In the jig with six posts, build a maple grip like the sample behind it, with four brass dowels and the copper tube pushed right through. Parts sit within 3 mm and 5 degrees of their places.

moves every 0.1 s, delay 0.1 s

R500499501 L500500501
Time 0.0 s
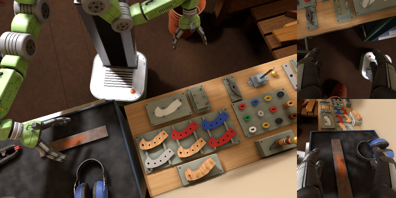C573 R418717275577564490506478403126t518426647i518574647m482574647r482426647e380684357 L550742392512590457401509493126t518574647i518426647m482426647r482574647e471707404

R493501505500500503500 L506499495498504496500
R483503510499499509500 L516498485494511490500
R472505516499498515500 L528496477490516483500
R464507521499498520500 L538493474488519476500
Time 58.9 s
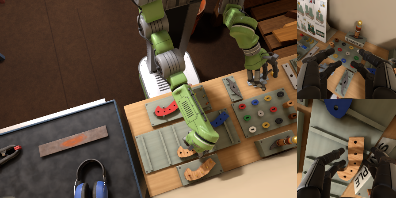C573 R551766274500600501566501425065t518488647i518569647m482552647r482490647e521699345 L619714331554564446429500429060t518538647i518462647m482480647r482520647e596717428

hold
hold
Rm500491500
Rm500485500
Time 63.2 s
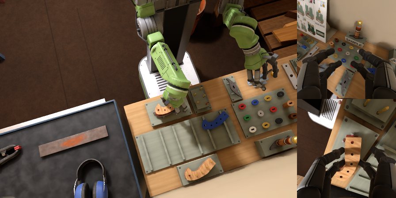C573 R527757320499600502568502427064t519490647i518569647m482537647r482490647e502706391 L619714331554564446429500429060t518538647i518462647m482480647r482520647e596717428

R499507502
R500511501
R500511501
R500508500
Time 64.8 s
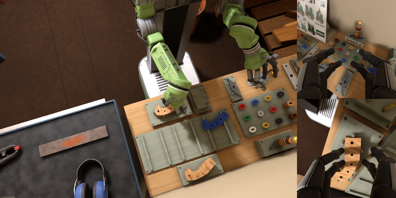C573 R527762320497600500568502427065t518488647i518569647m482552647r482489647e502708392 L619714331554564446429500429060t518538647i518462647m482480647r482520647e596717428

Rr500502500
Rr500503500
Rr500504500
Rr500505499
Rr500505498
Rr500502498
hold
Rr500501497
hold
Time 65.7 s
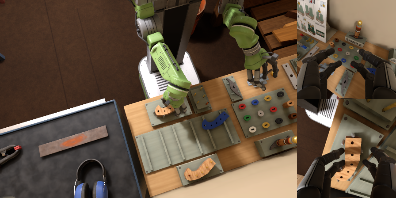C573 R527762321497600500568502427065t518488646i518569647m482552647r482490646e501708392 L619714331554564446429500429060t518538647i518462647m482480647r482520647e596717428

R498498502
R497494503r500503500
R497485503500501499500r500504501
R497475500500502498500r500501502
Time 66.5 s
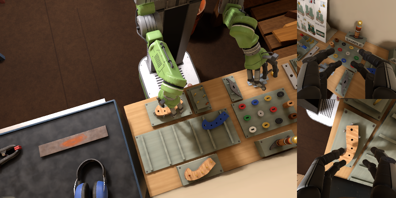C573 R518747314498600498565500424065t518488646i518569647m482552647r482491646e502702388 L619714332554564446429500429060t518538647i518462647m482480647r482520647e596717428

R460478465496501504500
R460479466497502505500 L498500501
R500499501500500500500 L500499501
L500499502
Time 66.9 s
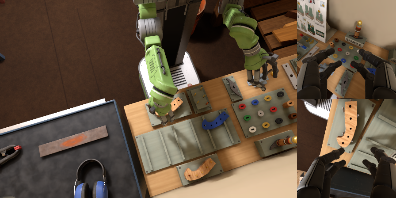C573 R511743307496600496565499424065t518488646i518569647m482552647r482491646e502701383 L619714331554564446429500430060t518538647i518462647m482480647r482520647e596717428

R499499502
hold
hold
R492497493496501500500
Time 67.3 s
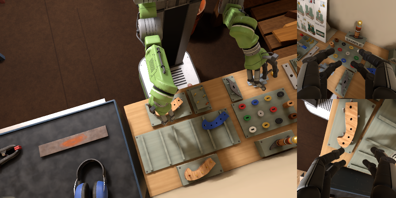C573 R511743307496600496566499424065t518488646i518569647m482552647r482491646e502701384 L619714331554564446429500429060t518538647i518462647m482480647r482520647e596717428

R484492484491501501500
R500499501500500500500
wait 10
R501500499
R505500490499500499500
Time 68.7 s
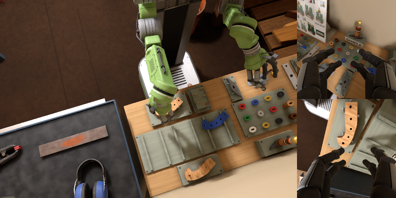C573 R511743307496600496566499425065t518488646i518569647m482552647r482491646e502701383 L619714331554564446429500429060t518538647i518462647m482480647r482520647e596717428

R509501479498500498500
R514502468497500498500
R516503461496500498500
R515502456495500497500
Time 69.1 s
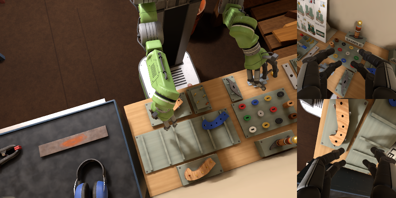C573 R515744297498600493566496425065t518488646i518569647m482552647r482491646e504701373 L619714331554564446429500429060t518538647i518462647m482480647r482520647e596717428

R509499455494501497500
R493492459493501498500
R475486465492501500500
R459481475492501501500
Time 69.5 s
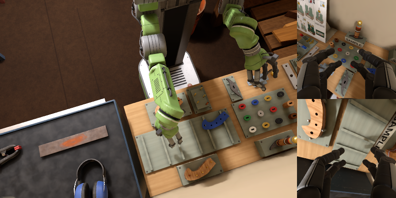C573 R517743281501599488565490424065t518488646i518569647m482552647r482491646e505701363 L619714331554564446429500429060t518538647i518462647m482480647r482520647e596717428

R451480483493501502500
R447478488493501502500
R447478490494501503500
R447479493494502504500
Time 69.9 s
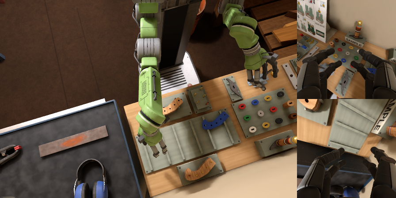C573 R495734272498597477564483425065t518488646i518569647m482552647r482491646e498699358 L619714331554564446429500430060t518538647i518462647m482480647r482520647e596717428

R447480497495502505500 L499500501
R447481503495502506500 L492503502500504500500
R446481509496502507500 L483506504499508500500
R447484516496502507500 L474508506499511500500
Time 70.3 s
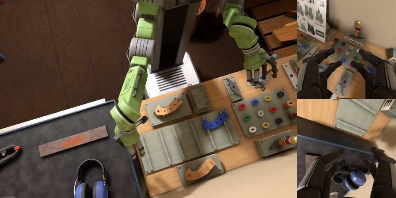C573 R476727270493595471563482425065t518488646i518569647m482552647r482491646e494698358 L617714331553564445428500431060t518538647i518462647m482480647r482520647e596717429

R448485521497502508500 L468510507499513499500
R451487525498502509500 L465511507499515499500
R452487527498502510500 L465512506498515500500
R452488528498502509500 L466512506498515500500
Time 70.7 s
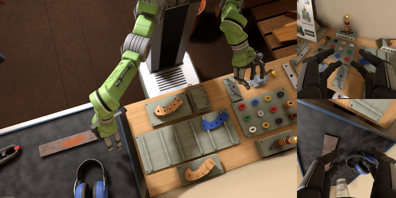C573 R452721279480592467563486424065t518488646i518569647m482552647r482491646e488700364 L603719334541563434415500447060t518538647i518462647m482480647r482520647e601719438

R452488528498502509500 L466511506499515500500
R452488529498502509500 L465511506499515500500
R452489529498503510500 L465511506499515500500
R451488529498503510500 L466512506499515500500
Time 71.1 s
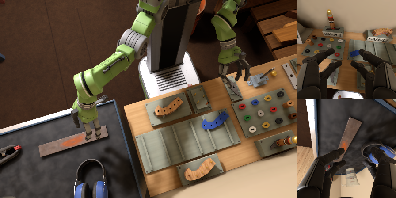C573 R431716291468588465563492422065t518488646i518569647m482552647r482491646e485702369 L588724335527561426406500466060t518538647i518462647m482480647r482520647e606720442

R452488528498502509500 L466512506499515500500
R454488528498502509500 L466511506498515500500
R456489526498502509500 L467510506498515500500
R465491522498502507500 L473509505499513500500
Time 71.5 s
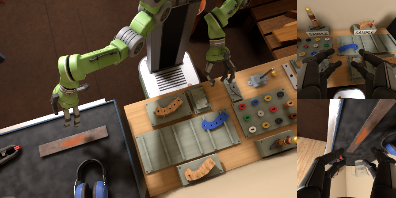C573 R414712301458583464561497421065t518488646i518569647m482552647r482491646e481703372 L575728337513560421401500483060t518538647i518462647m482480647r482520647e610720443

R475493515499502505500 L480506503499509500500
R487496508499501503500 L490503502500505500500
L497501501
R501499501500500501500
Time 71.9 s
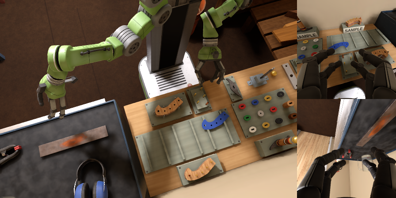C573 R402709308451579463560499420065t518488646i518569647m482552647r482491646e478705373 L566731339503559419400500497060t518538647i518462647m482480647r482520647e613721443

L501500501
R501500501
R501504501e500505500 L501504501e501505501
R501512501e500512500 L501512501e501512501
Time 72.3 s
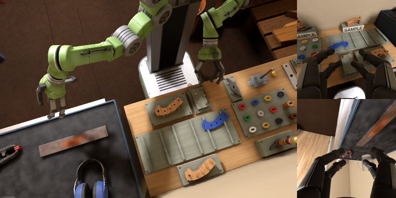C573 R402709308451579463560500420065t518488646i518569647m482552647r482491646e478705373 L566731339502559419400500497060t518538647i518462647m482480647r482520647e613721443

R501520501e501520501 L501520501e501519501
R501526501e501524501 L500526501e502522502
R501526501e501525501 L500527501e501524502
R501524501e500524500 L501525500e501524501
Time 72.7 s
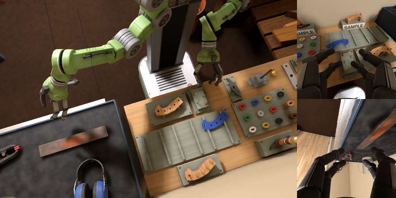C573 R402718308451579463560500420065t518488646i518569647m482552647r482491646e479714374 L566740339502559419400500497060t518538647i518462647m482480647r482520647e613730443

R501522501e500523500 L501523500e500524501
R500522501e500523500 L501522501e500524501
R500518501e499521499 L500518501e500523500
R500511501e498515498 L500512501e499518499
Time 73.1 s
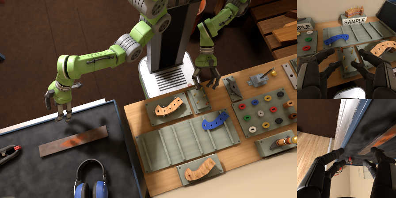C573 R402727308451579463560500420065t518488646i518569647m482552647r482491646e479722374 L566749339502559419400500497060t518538647i518462647m482480647r482520647e613737443

R501502500 Le499509499
L501500501
R501499501
hold
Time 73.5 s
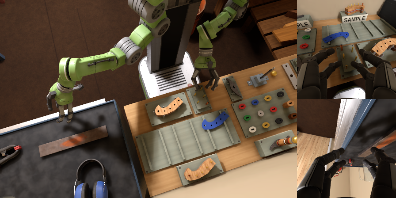C573 R402729307451579463560500420065t518488646i518569647m482552647r482491646e478725373 L566751339502559419400500497060t518538647i518462647m482480647r482520647e613742443

hold
L500506501
L500512502499500501500
L501514502
L501512502
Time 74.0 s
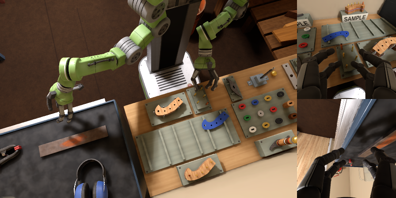C573 R402730308451579463560500420065t518488646i518569647m482552647r482491646e478725373 L566754339502559419400500497060t518538647i518462647m482480647r482520647e613742443

L501507501
hold
hold
L500500501
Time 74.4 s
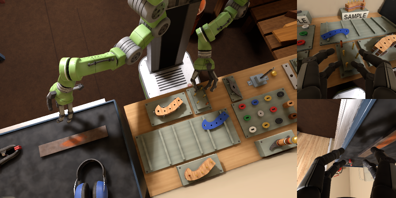C573 R402730308451579463560500420065t518488646i518569647m482552647r482491646e478725373 L566757339502558419400499497060t518538647i518462647m482480647r482520647e614742445

Lm500508500r500492500
Lm500515497r500485497
hold
hold
Lm500508498r500492498
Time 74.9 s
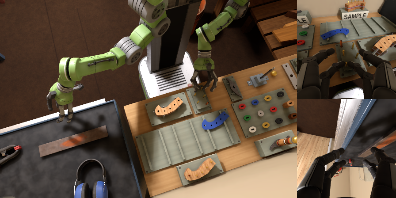C573 R402730308451579463560500420065t518488646i518569647m482552647r482491646e478725373 L566757339502559419400499497060t518538647i518462647m482491646r482509646e614742445

Lm500513496r500487496
Lm500516494r500484494
Lm500518492r500482492
Lm500520490r500480490
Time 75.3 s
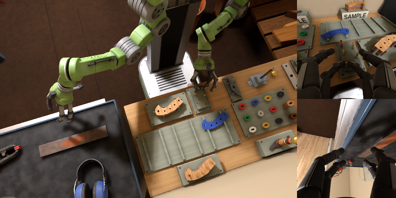C573 R402730308451579463560500420065t518488646i518569647m482552647r482491646e478725373 L566757339502558419400499497060t518538647i518462647m482492646r482508646e614742445

Lm500520489r500480489
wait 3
Lm500510494r500490494
Lm500512493r500488493
hold
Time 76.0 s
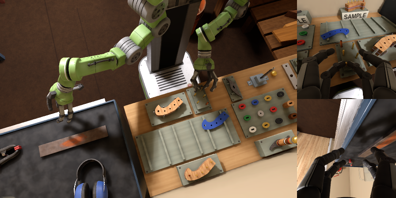C573 R402730308451579463560500420065t518488646i518569647m482552647r482491646e478725373 L566757339502559419400499497060t518538647i518462647m482492646r482508646e614742445

hold
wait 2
Lm500512493r500488493
hold
hold
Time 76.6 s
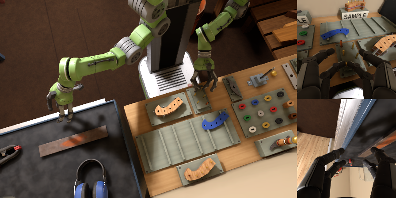C573 R402730308451579463560500420065t518488646i518569647m482552647r482491646e478725373 L566757339502559419400499497060t518538647i518462647m482492645r482508645e614742445

hold
L501489501
L500478500
L497465499
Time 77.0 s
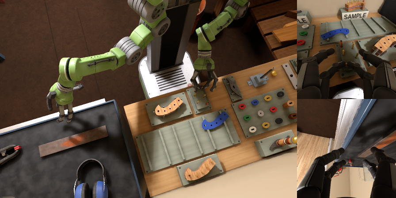C573 R402730308451579463560500420065t518488646i518569647m482552647r482491646e478725373 L566754339502558419400499497060t518538647i518462647m482492644r482508644e614742444

L491460497500501499500
L474470491500502500500
L457487484500502500500
L447497480500502500500
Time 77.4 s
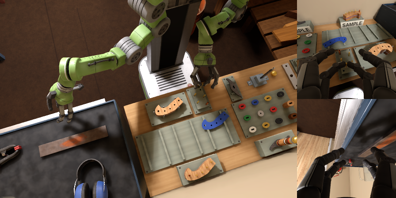C573 R402729308451579463560500420065t518488646i518569647m482552647r482491646e478725373 L561742337501559419400500499060t518538647i518462647m482492644r482508644e608741437

L445500480500503500500
L447502481
L451503483500502500500
L461504487500502501500
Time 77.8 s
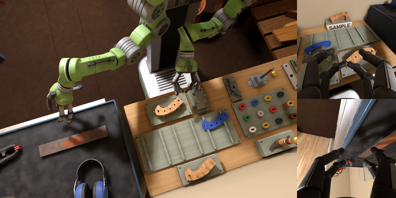C573 R402730307451579463560500420065t518488646i518569647m482552647r482491646e478725373 L536742328499559419400500501060t518538647i518462647m482492644r482508644e589742419

L472505491
L486504496
hold
L501500501
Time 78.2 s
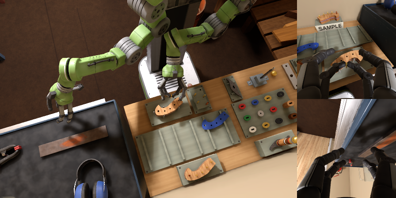C573 R402730307451579463560500420065t518488646i518569647m482552647r482491646e479725373 L526744325498559419400500502060t518538647i518462647m482492644r482508644e584742415

hold
hold
hold
L508501491
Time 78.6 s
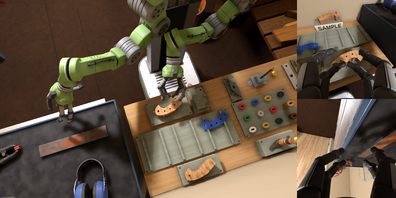C573 R402730308451579463560500420065t518488646i518569647m482552647r482491646e479725373 L526744325497559419400500503060t518538647i518462647m482492644r482508644e584742415

L514503483
L515504483500500501500
L511504488
L506504494
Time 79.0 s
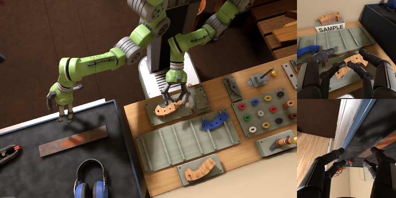C573 R402730307451579463560500420065t518488646i518569647m482552647r482491646e478725373 L530745319497559419400499503060t518538647i518462647m482492644r482508644e585742415

L502504499
L500504502
L500504502
L501503501
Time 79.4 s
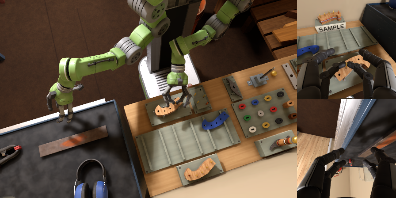C573 R402730308451579463560500420065t518488646i518569647m482552647r482491646e478725373 L531747318497559419400499503060t518538647i518462647m482492644r482508644e585743415

L501503501
hold
hold
L501502501
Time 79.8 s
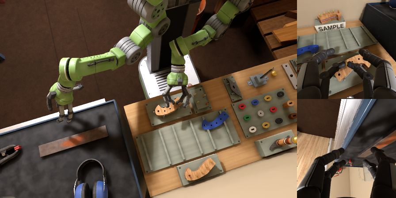C573 R402730308451579463560500420065t518488646i518569647m482552647r482491646e478725373 L531748318497559419400499503060t518538647i518462647m482492644r482508644e586743415

L501504500
L501505500
L501505501
L501505501
